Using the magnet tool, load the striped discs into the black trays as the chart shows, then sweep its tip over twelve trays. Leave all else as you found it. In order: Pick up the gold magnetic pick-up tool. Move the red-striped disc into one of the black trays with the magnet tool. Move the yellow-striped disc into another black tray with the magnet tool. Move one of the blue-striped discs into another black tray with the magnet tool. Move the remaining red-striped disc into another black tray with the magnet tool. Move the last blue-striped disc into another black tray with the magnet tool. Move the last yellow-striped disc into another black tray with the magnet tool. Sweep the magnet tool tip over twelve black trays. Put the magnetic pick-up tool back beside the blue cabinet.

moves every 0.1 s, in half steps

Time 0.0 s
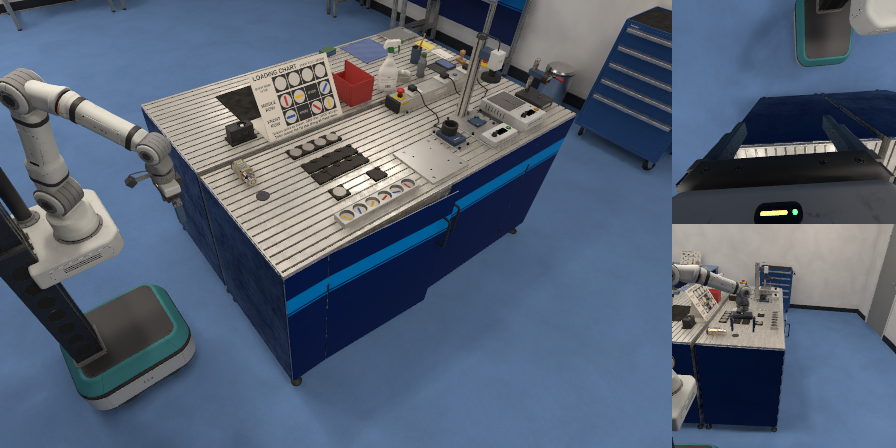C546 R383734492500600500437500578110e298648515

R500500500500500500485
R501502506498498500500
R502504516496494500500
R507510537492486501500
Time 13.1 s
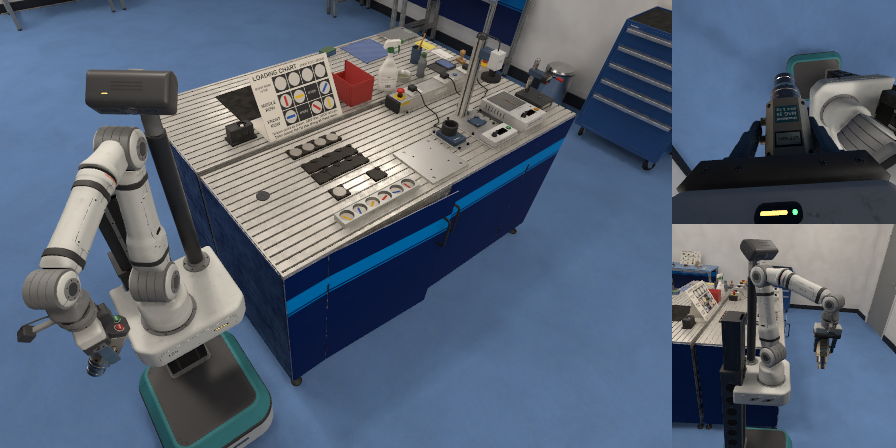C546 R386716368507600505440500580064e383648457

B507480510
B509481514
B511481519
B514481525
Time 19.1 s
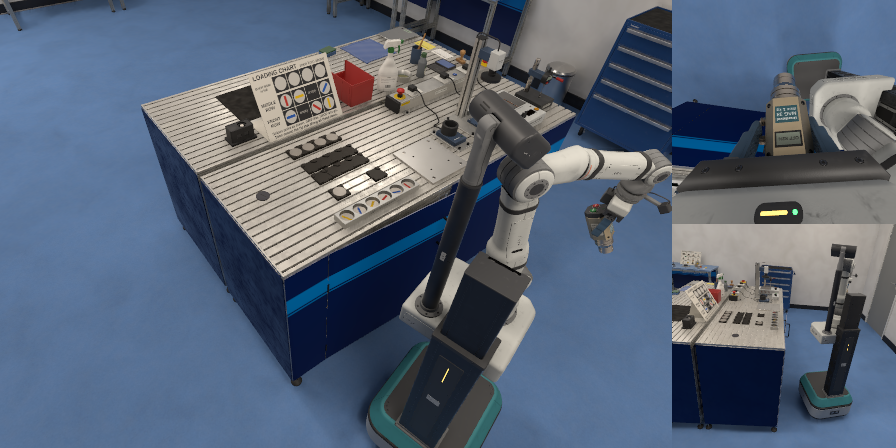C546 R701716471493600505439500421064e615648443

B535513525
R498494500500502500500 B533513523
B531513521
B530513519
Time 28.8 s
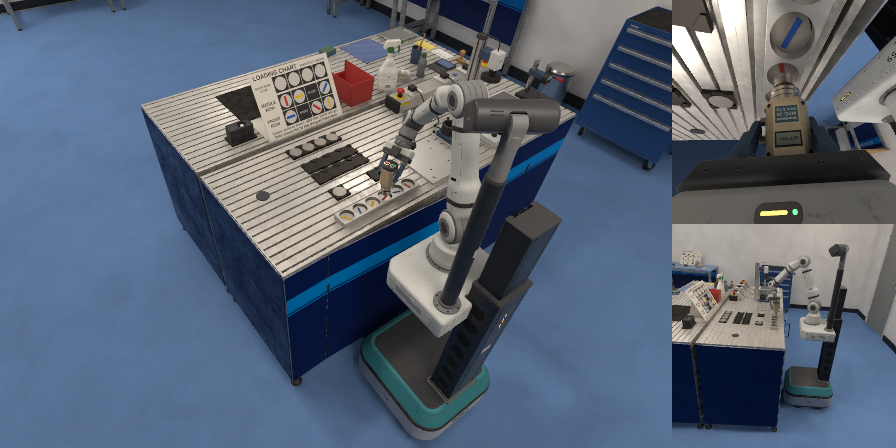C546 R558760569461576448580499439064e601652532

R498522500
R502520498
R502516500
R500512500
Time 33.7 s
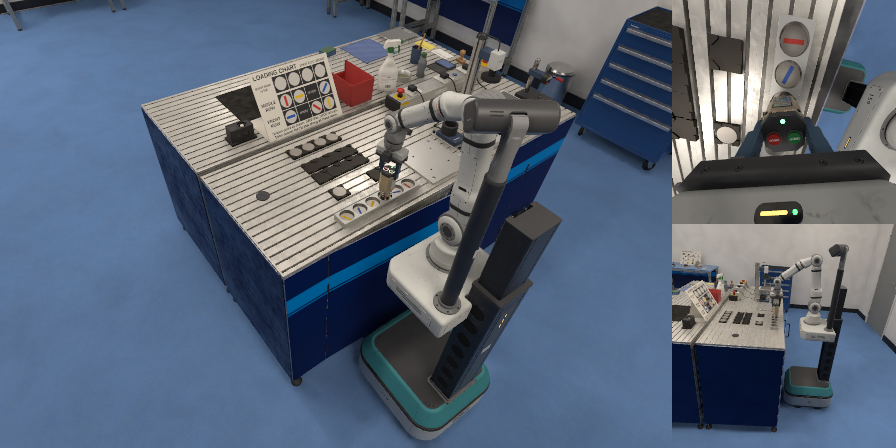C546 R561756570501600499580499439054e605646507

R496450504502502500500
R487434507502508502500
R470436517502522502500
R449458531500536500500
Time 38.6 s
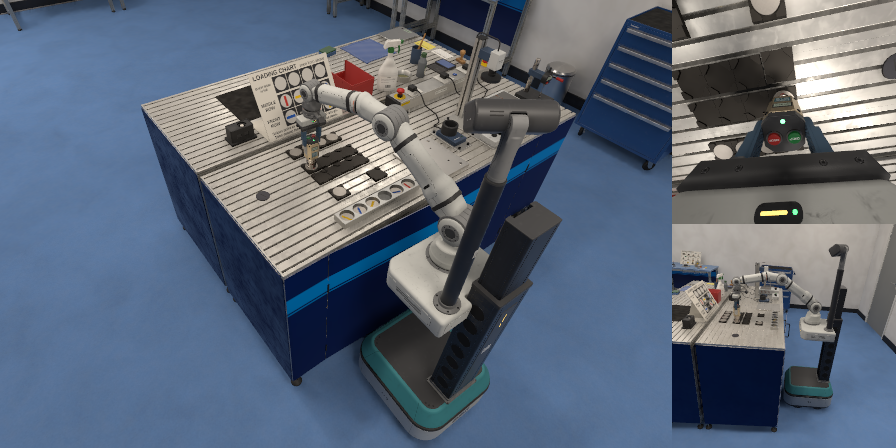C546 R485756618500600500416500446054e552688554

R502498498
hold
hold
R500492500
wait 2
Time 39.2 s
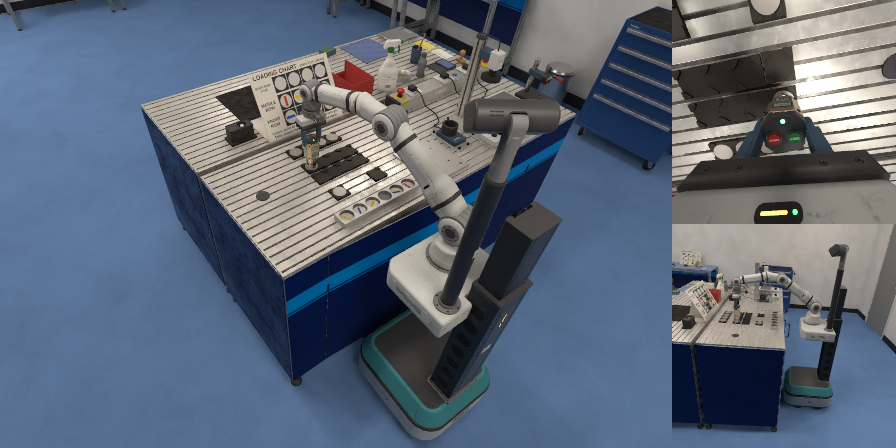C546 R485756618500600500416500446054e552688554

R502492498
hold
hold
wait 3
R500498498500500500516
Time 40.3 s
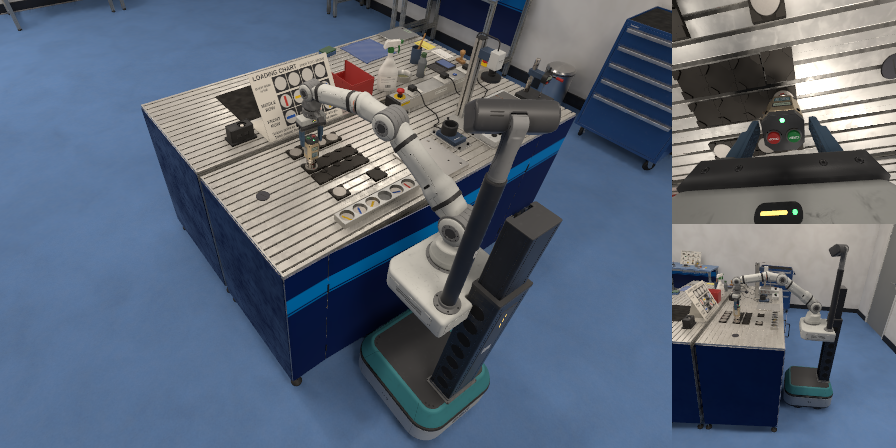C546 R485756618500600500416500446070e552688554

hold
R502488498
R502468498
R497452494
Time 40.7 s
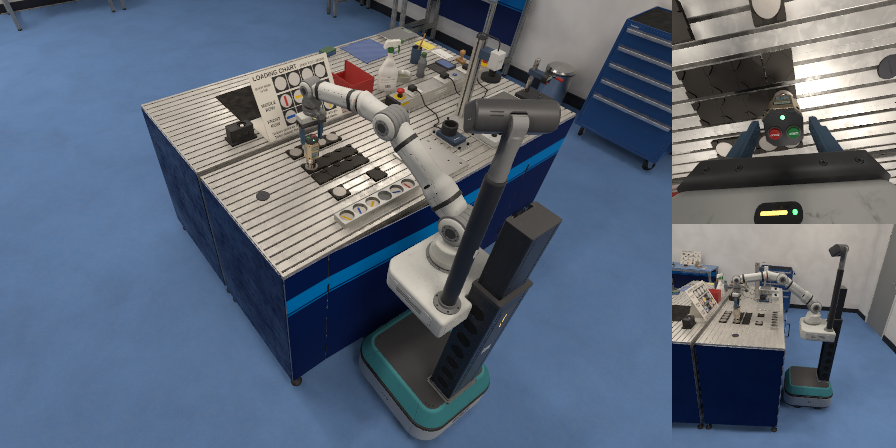C546 R485752618500600500416500446070e552687554

R487450489
R477464484
R472488481
R477510484
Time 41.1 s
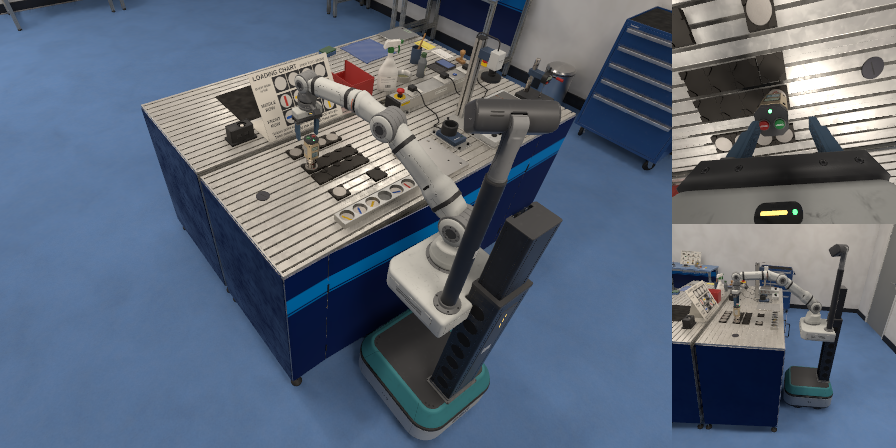C546 R481746615500600500416500446070e550689553

R487522491
R498518498
R502510500
R502498500
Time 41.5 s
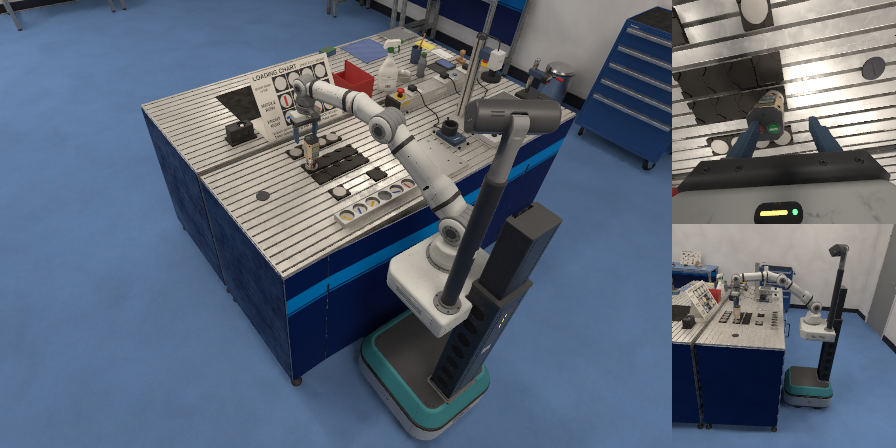C546 R480749614500600500416500446069e549689552

R502484502
R513478509
R532486519
R534510521
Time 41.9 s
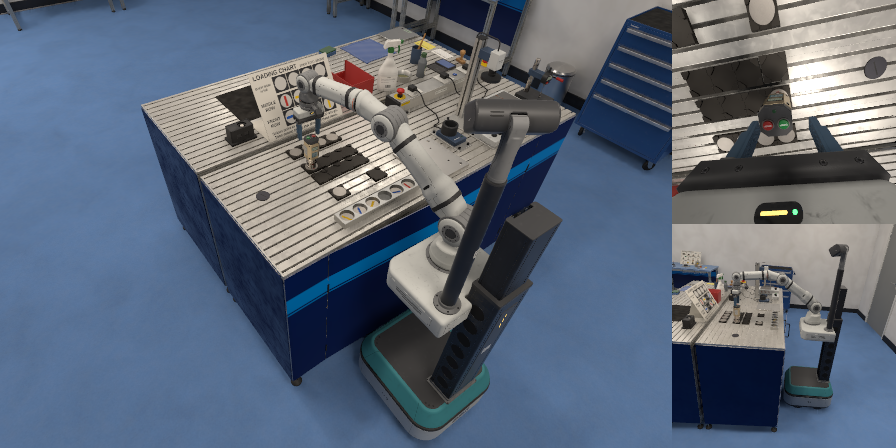C546 R483746616500600500416500446070e551688553

R521540514
R506554505
R502548500
R502530500500500500460
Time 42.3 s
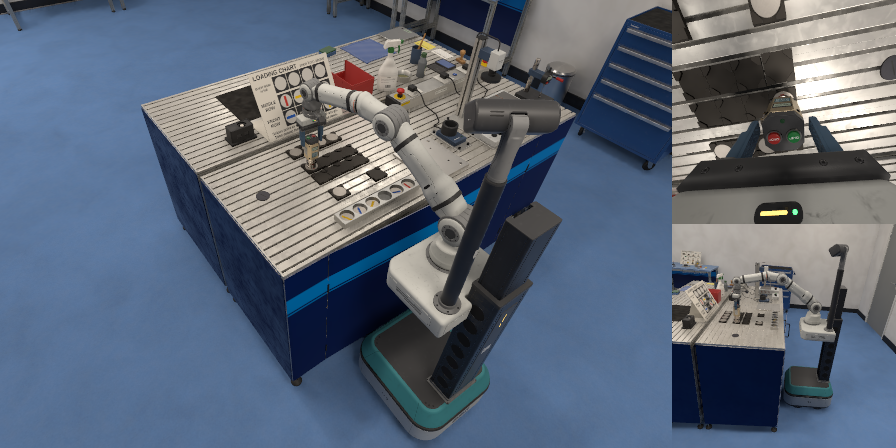C546 R486756618500600500416500446070e552687554

R502512500500500500460
R500504500500500500460
R500498500500500500460
R500498500500500500490
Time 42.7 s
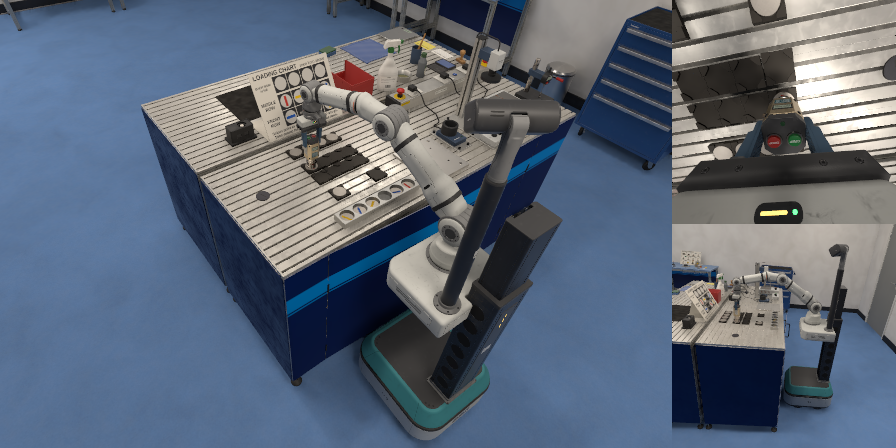C546 R486757618500600500416500446054e552688554

R500498500500500500490
R500492498500502500490
R503482494
R512462477500508500500
R528440454502518502500
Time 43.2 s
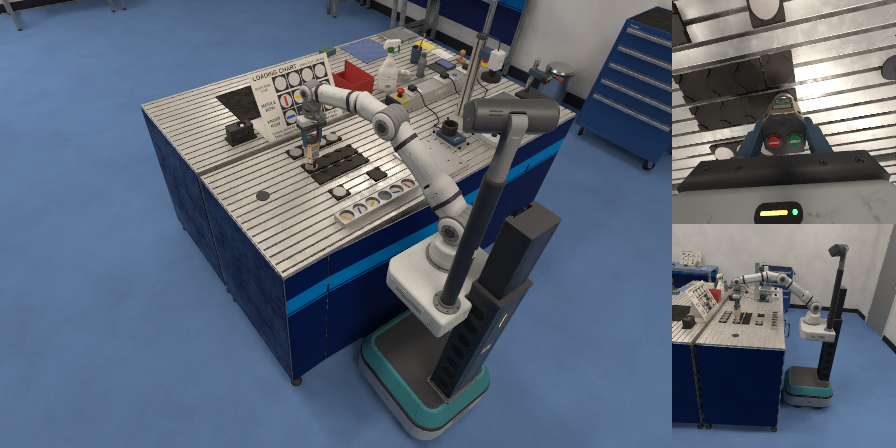C546 R486755616501600499415500448054e553686553

R545438426502532502500
R560450401500542500500
R565470386498548498500
R570482380500550500500
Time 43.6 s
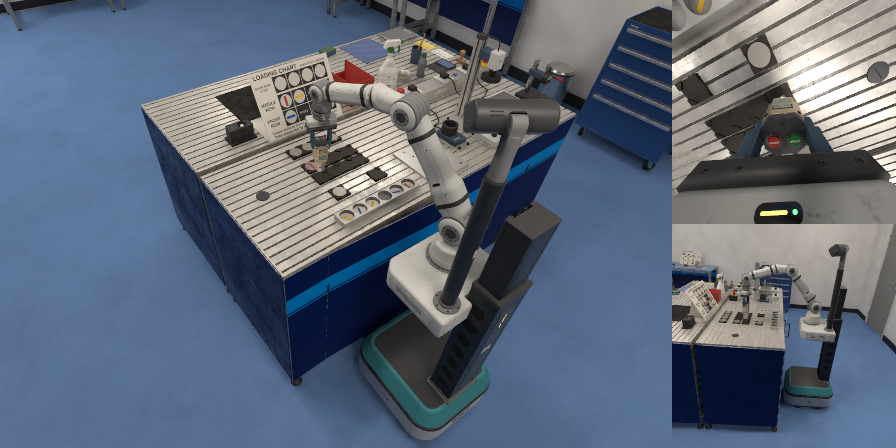C546 R497747598500600500404500474054e565666538

R572490380500550500500
R572492380498550500500
R570492382498550498500
R570492382498550498500
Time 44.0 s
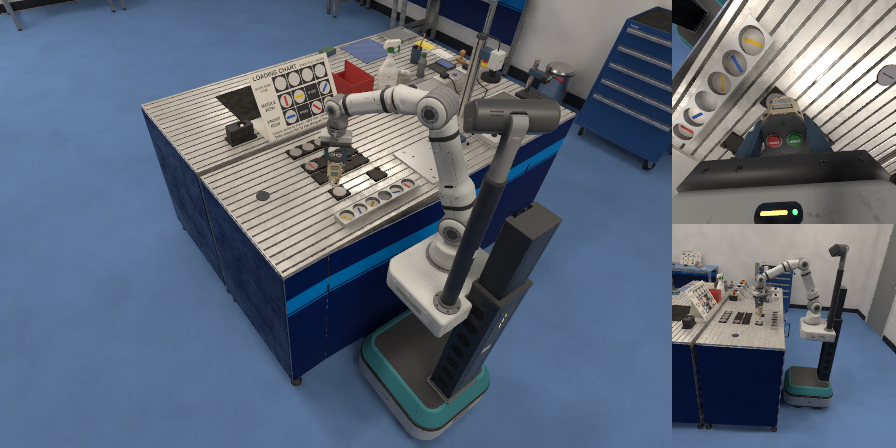C546 R511746573500600500400500510054e581653521

R567490386500548500500
R562492393500546500500
R550492414498536500500
R534492441498524500500
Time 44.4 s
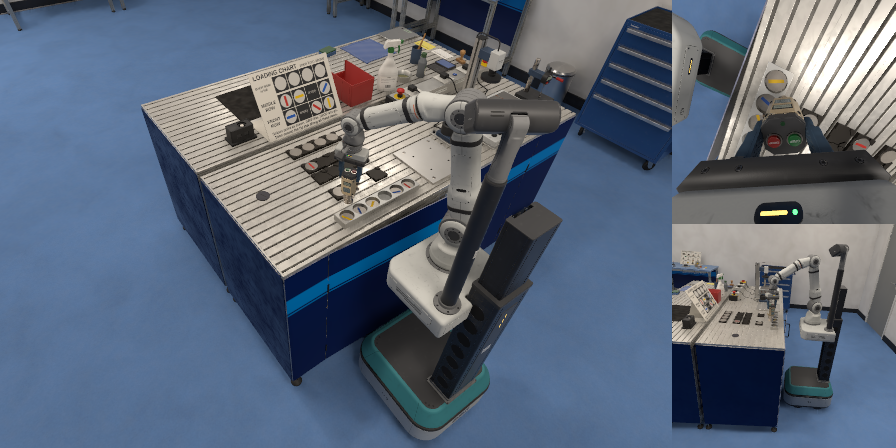C546 R524746551500600500409500540054e596647507

R517492469500514500500
R507494489
hold
hold
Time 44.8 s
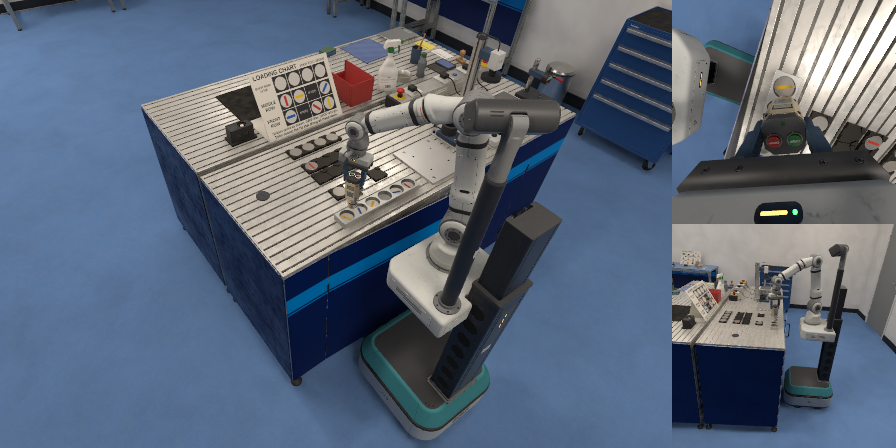C546 R526746547500600500411500546054e599647505

hold
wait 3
R498494500
hold
hold
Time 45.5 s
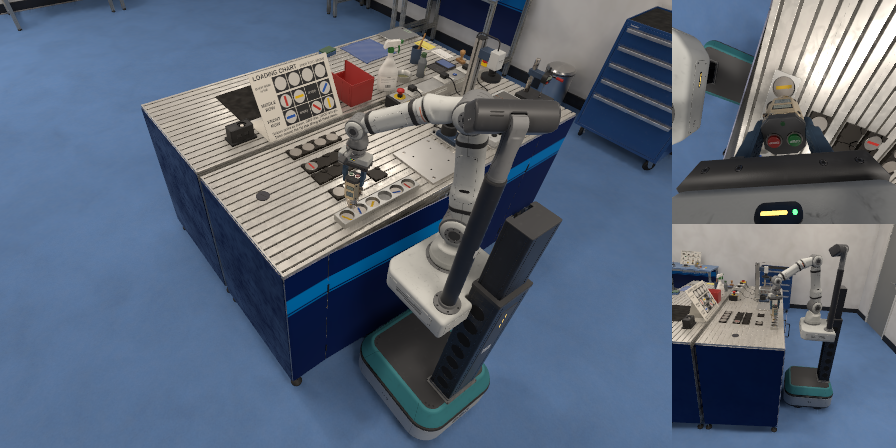C546 R526746547500600500411500546054e598647505

hold
R495500489
R488508481
R483518472
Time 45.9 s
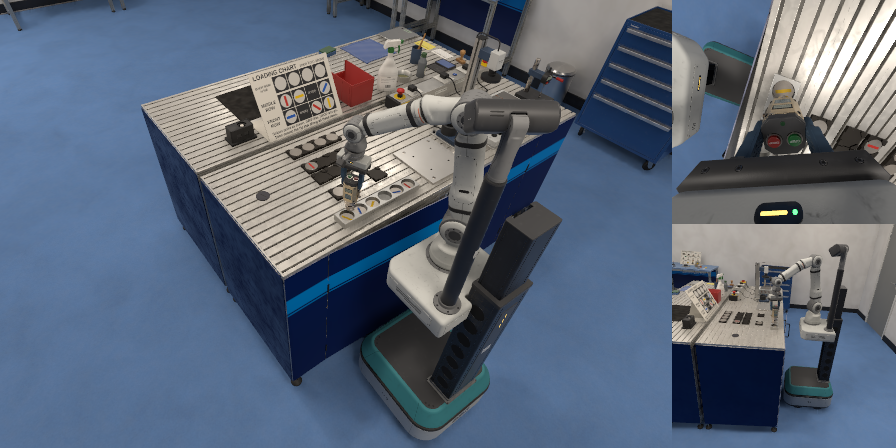C546 R524748545500600500411500546054e597647505

R485524472
R488528479
R493526487
R499520494
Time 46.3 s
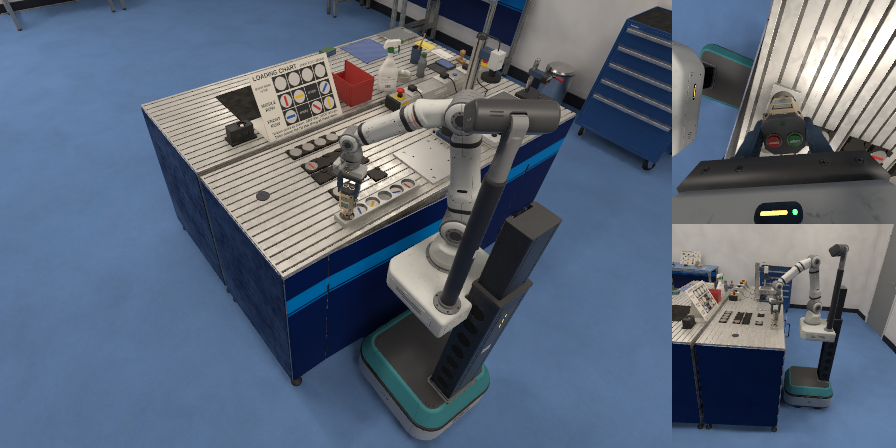C546 R521755541500600500411500546054e594648506

R502520498500500500516
R502510500
R502502500
hold
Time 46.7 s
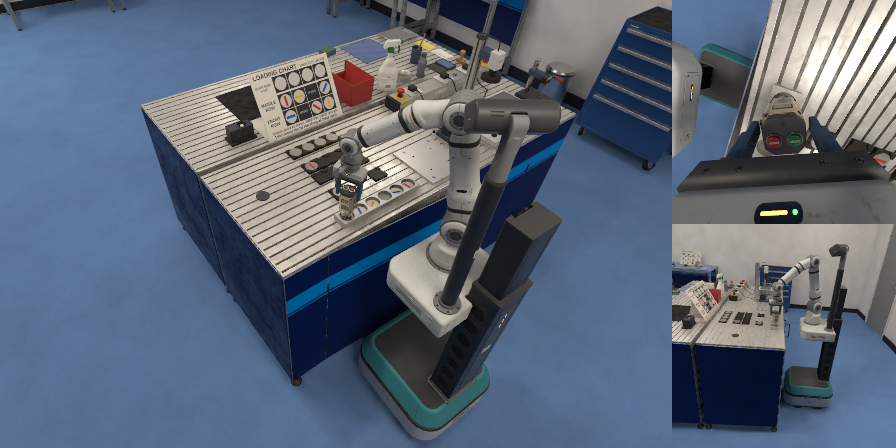C546 R522757541500600500411500546070e592648507

R500496500
R500474500
R504450500
R515442495
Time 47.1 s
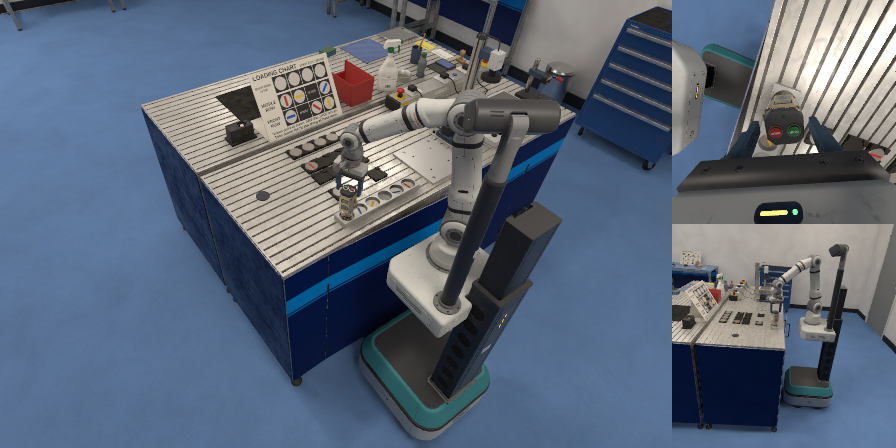C546 R522750541500600500411500546070e595647506

R523452490
R527478487
R530500485
R519516490
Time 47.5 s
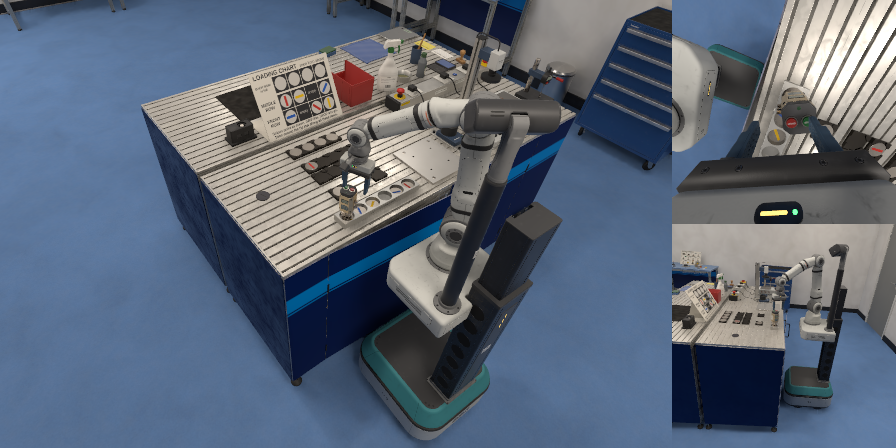C546 R528747538500600500411500546070e602646502

R508522497
R500516500
hold
R498492502
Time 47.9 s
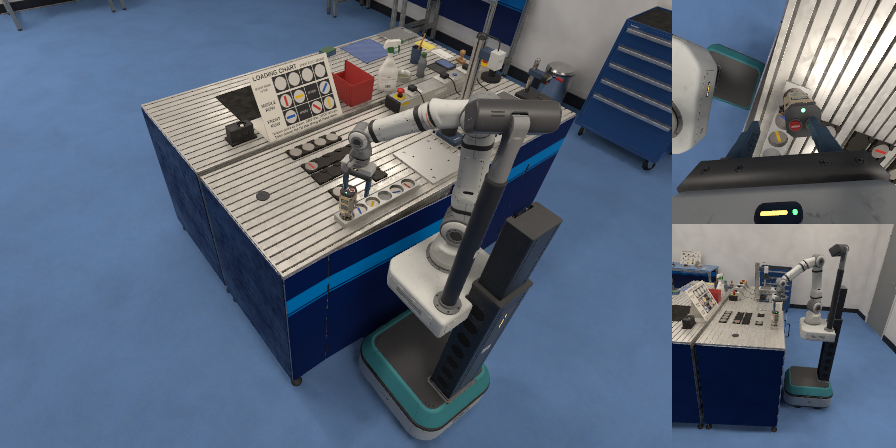C546 R528749538499600501411499546069e602646502

R491480505
R477482512
R464498517
R468528515
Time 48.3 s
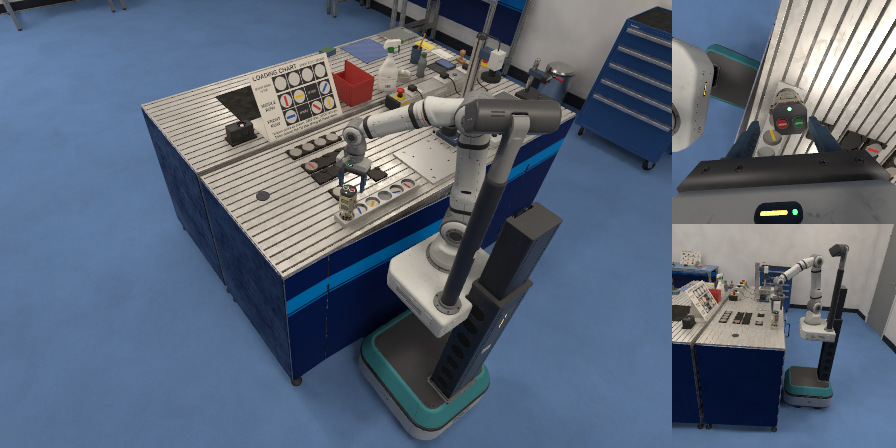C546 R523747540500600500411500546070e599646504

R485548509
R498550502
R500540500500500500460
R500522500500500500460
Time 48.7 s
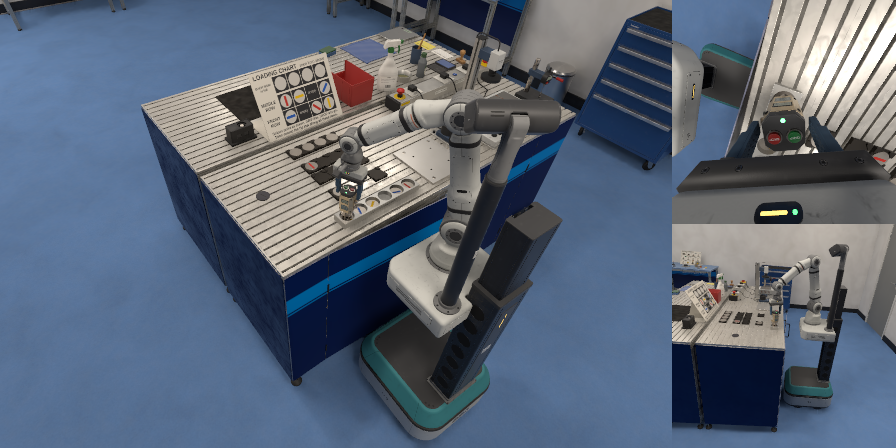C546 R522757541500600500411500546069e593648507

R500508500500500500460
R502500500500500500460
R500498500500500500460
R500500500500500500490
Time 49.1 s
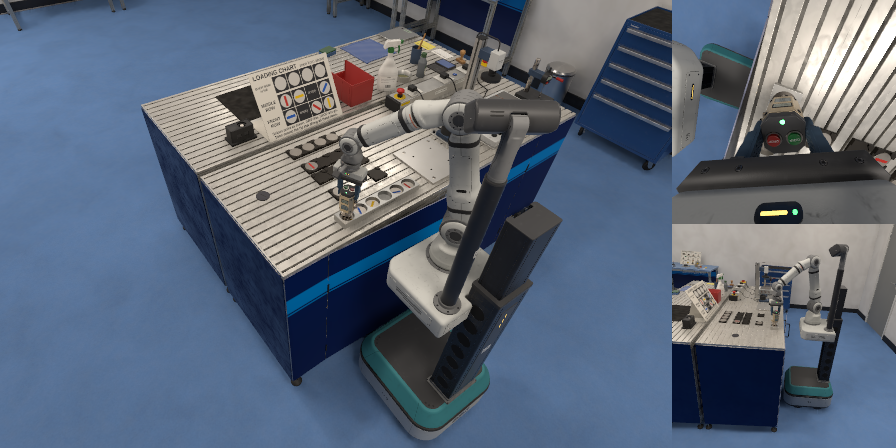C546 R522757541500600500411500546054e592648507

R500498500500500500490
R500488500500500500490
R500472500
R499448506500498502500
R496434516500494502500
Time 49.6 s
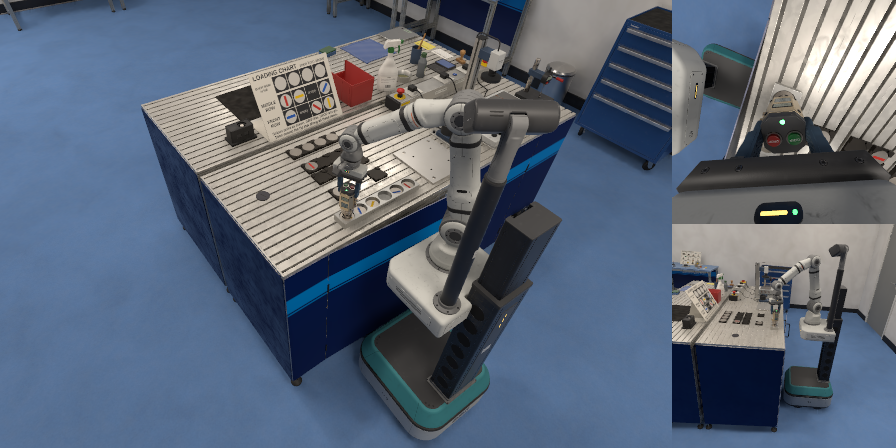C546 R522753541500600500411501545054e594647506

R488438541500486500500
R479458568502476500500
R470480600502464502500
R466492621502454502500
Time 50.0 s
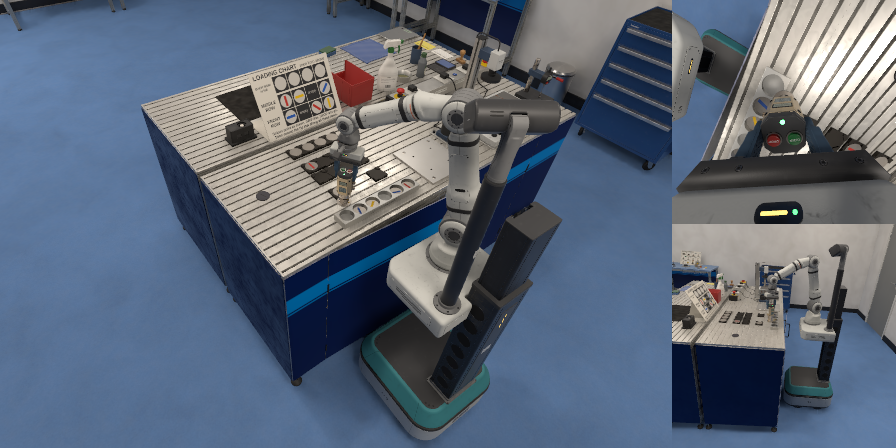C546 R518745554500600500405500530054e591649510

R465496633500450500500
R463498637500450500500
R463498637502450500500
R463496637502448502500
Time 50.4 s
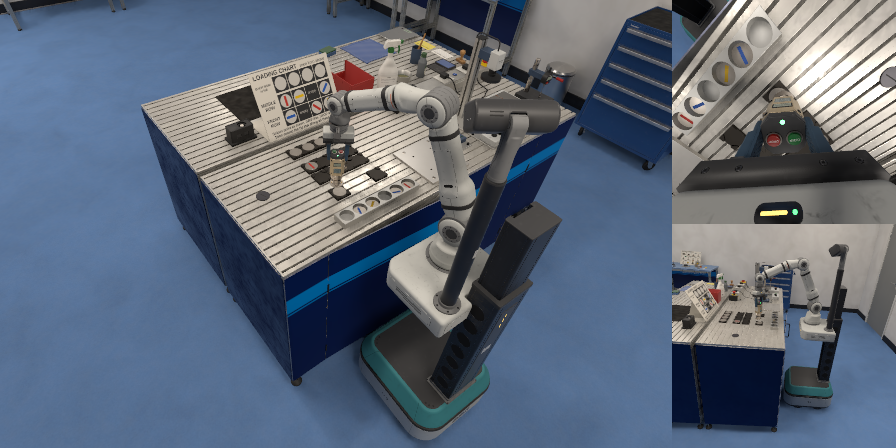C546 R512745579500600499400500499054e578656526

R463496635502448502500
R463496635502450502500
R463496633502452500500
R466496625502454500500
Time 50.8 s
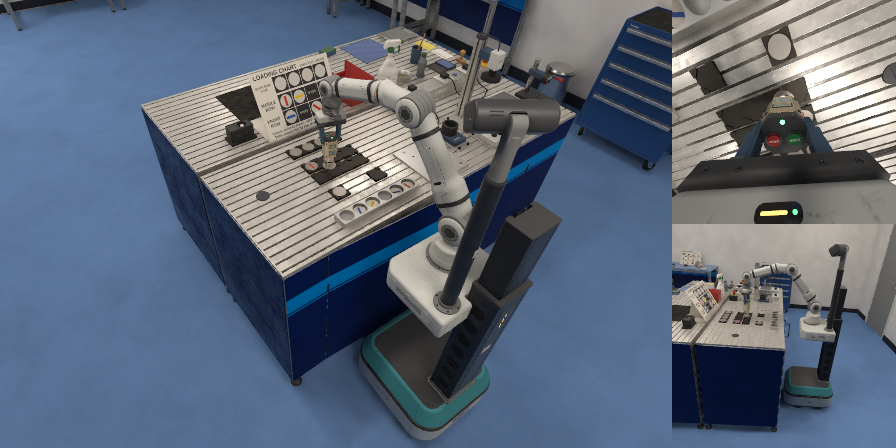C546 R503746611501600499409500459054e566670545

R472496600502462502500
R481498573502472502500
R488502539502484500500
R494510516502492500500
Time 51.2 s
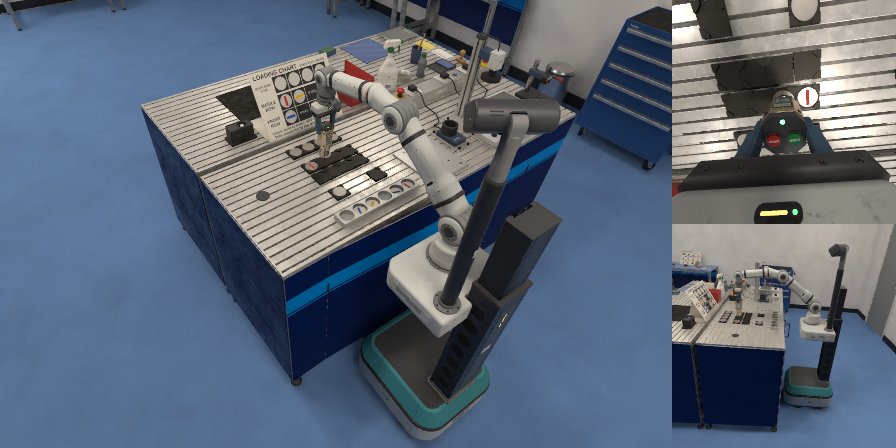C546 R499747628501600500420500441054e560684557

R498516502
R502514496
R502510498
R500504498
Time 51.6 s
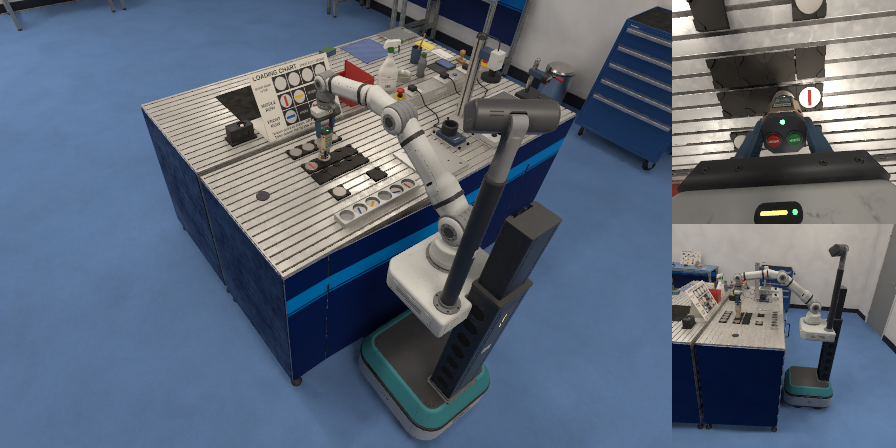C546 R499752628500600500420500440054e559685558

hold
R502494496
R502492498
hold
hold
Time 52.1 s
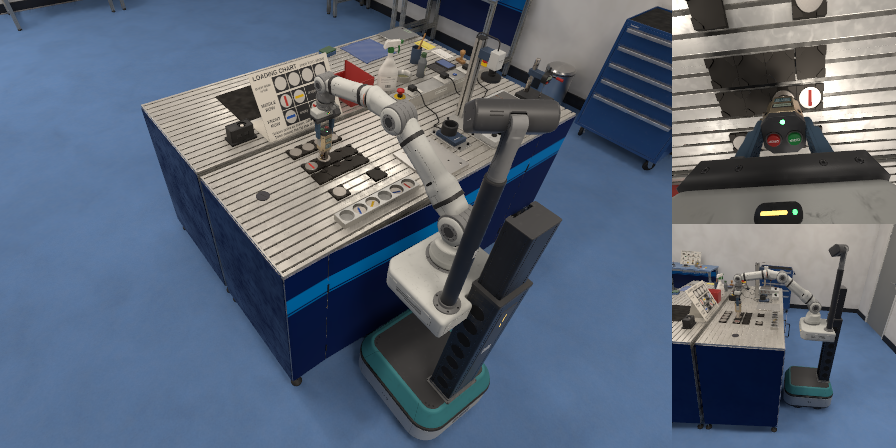C546 R499753628500600500420500440054e559685558

hold
hold
hold
R502490496
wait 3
R502498498
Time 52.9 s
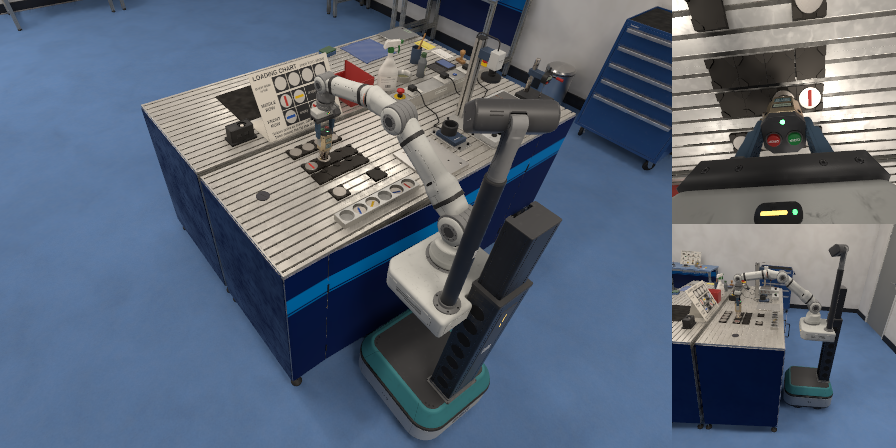C546 R499753628500600500420500440054e559685558

R502506500
R502508500
R502506500
R502504498
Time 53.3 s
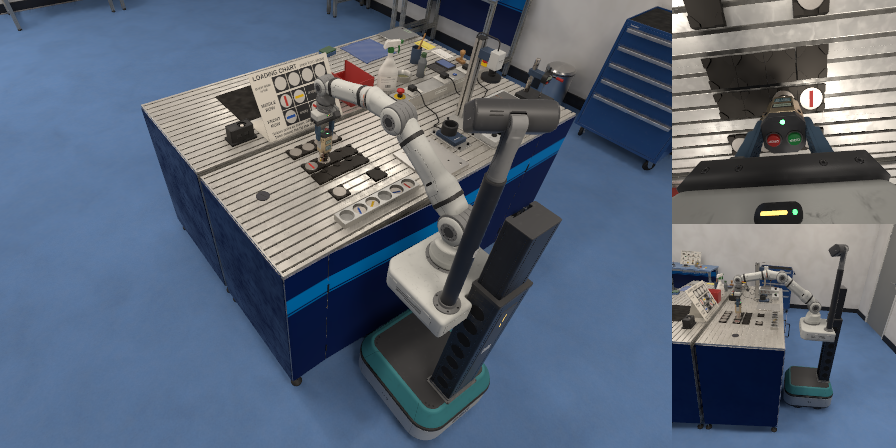C546 R499756628500600500420500440054e559685558

R502504498
hold
hold
R502492498
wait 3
R500498498500500500516
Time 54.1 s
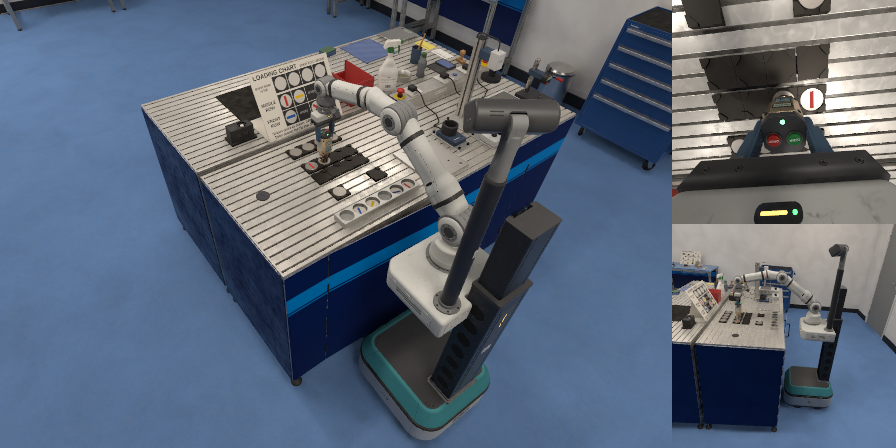C546 R499757628500600500420500440054e559686558

hold
hold
hold
hold
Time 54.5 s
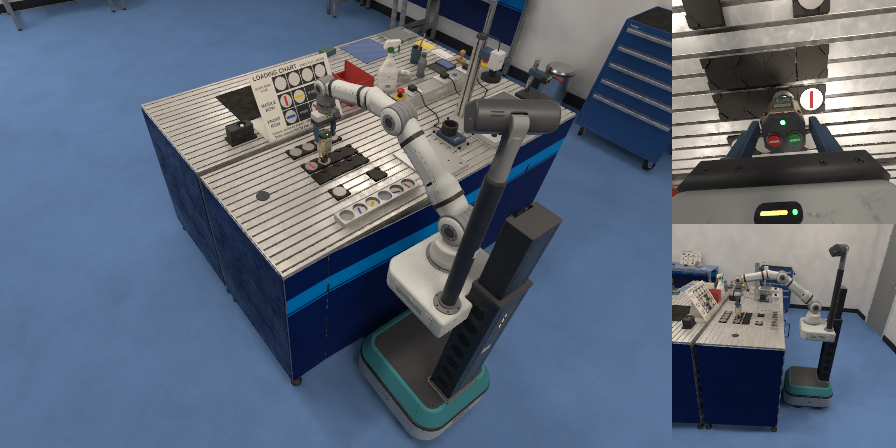C546 R499756628500600500420500440070e559686558

R502502500
R502500500
R500478500
R500452498
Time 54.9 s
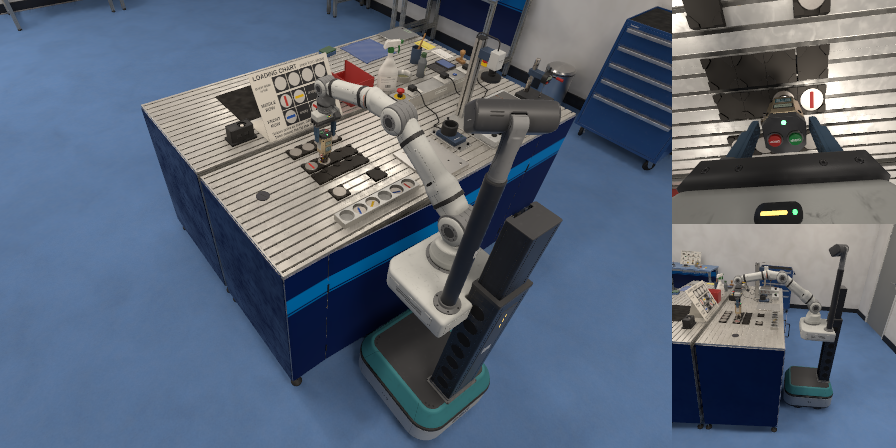C546 R499755628500600500420500440070e559686558

R493442491
R485450485
R476472480
R474494479
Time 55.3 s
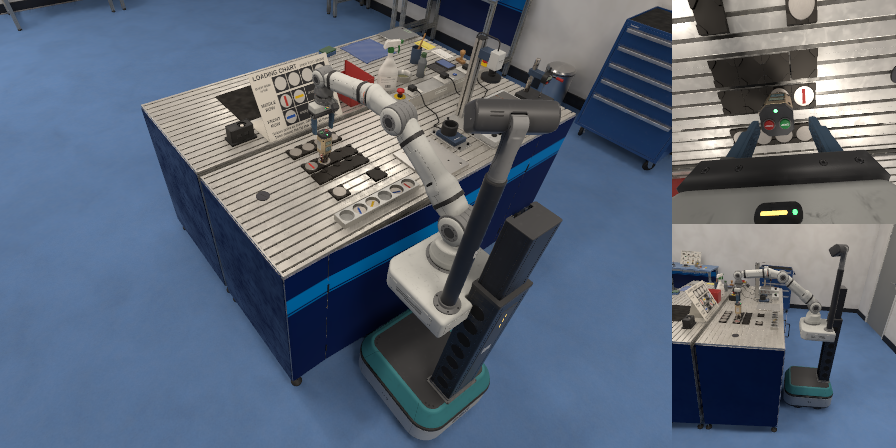C546 R496746626500600500420500440070e558685556

R481514484
R491522493
R500518500
hold
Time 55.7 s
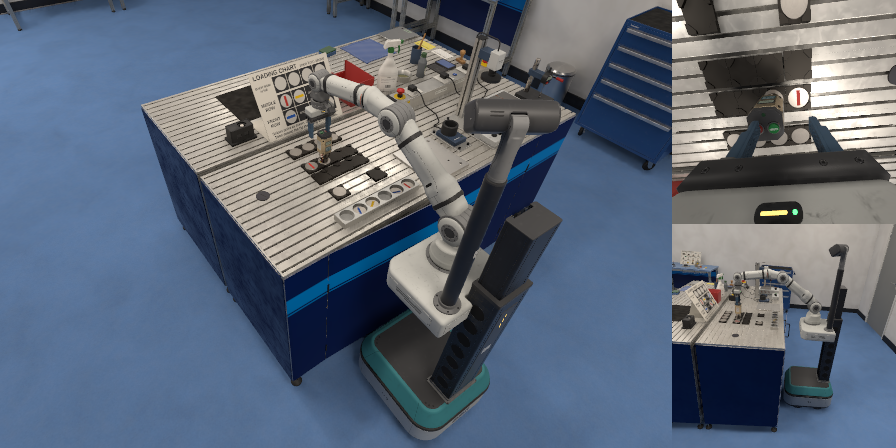C546 R493749624500600500420500440069e557685556

R502492502
R506480505
R519480514
R532492523
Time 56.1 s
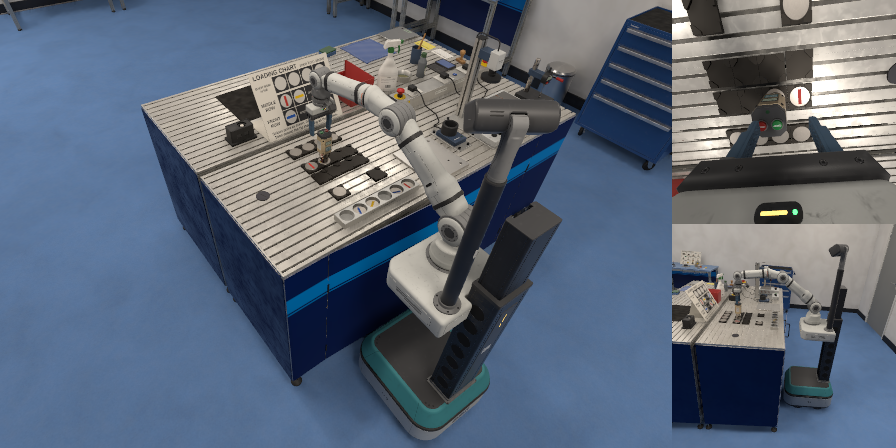C546 R495746625500600500420500440070e558685556

R528520521
R515546511
R504552502
R502542500500500500460
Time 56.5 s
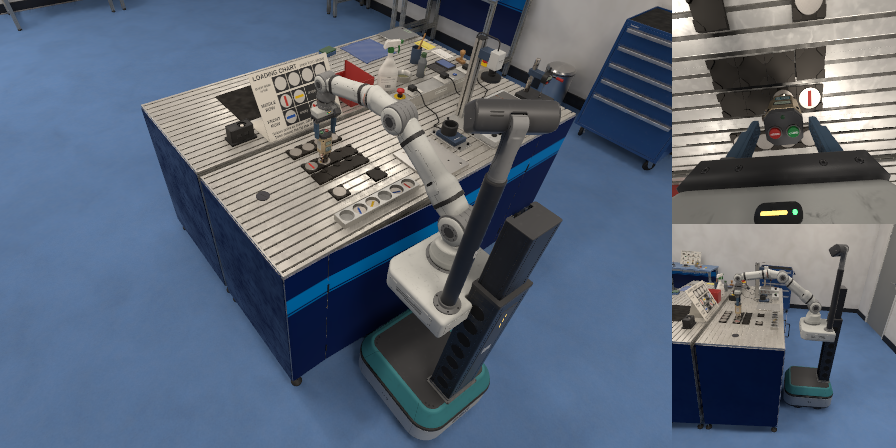C546 R499753628500600500420500440070e559685558

R502524500500500500460
R500510500500500500460
R500502500500500500460
R500500500500500500490
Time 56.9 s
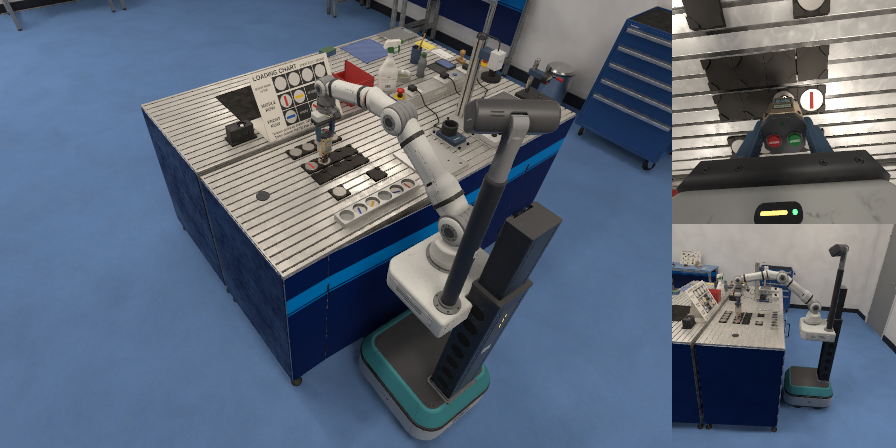C546 R499757628500600500420500440054e559686558

R500500500500500500490
R500498500500500500490
R502492498
R506480497500502500500
R525460486500510500500
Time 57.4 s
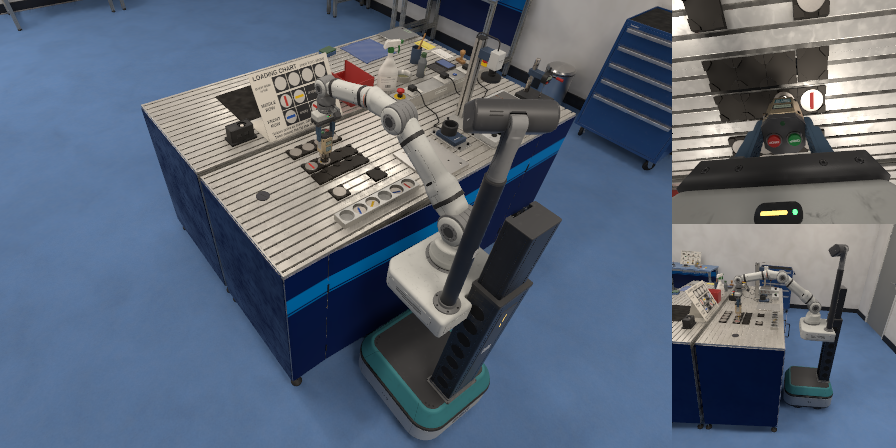C546 R500756628501600500419500441054e559685558

R547440474500520500500
R574436459502530502500
R595454449500538502500
R610474442500544500500
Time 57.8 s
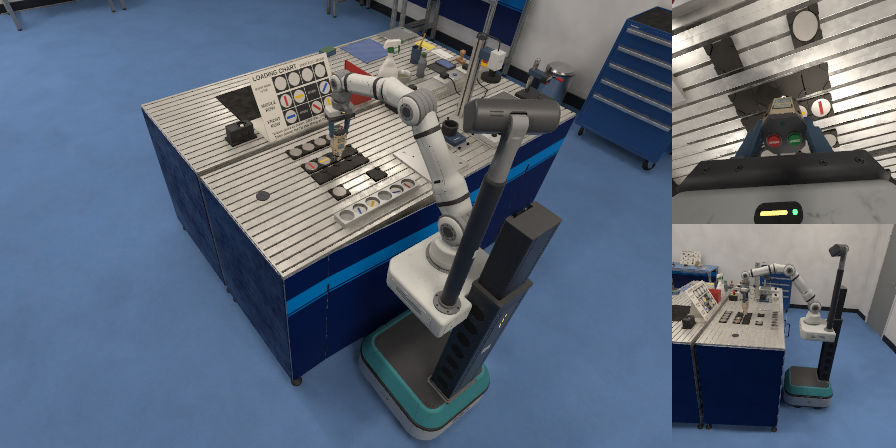C546 R516747619499600500408499461054e570670549

R614486441500546498500
R614490441500548498500
R614490439498548500500
R614492439498548500500
